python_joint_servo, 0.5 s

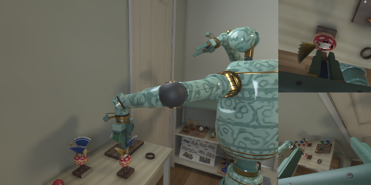R joints 96 46 -41 121 -113 84 23, 420 -89 570, 52 75 -41, 67 -66 -34, 110. L joints 65 95 -77 95 120 -93 -131, 311 581 147, -8 -2 -100, 37 -93 -1, 14. Torso joints 390. Base. Camera -371 1037 585, 76 -61 -22, -62 -78 -1
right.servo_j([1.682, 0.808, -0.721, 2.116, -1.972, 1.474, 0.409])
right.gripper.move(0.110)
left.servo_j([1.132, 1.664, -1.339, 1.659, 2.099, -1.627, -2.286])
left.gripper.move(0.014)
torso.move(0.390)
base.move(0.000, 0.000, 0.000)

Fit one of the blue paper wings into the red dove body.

left.servo_j([1.125, 1.662, -1.349, 1.649, 2.096, -1.603, -2.311])
left.gripper.move(0.000)
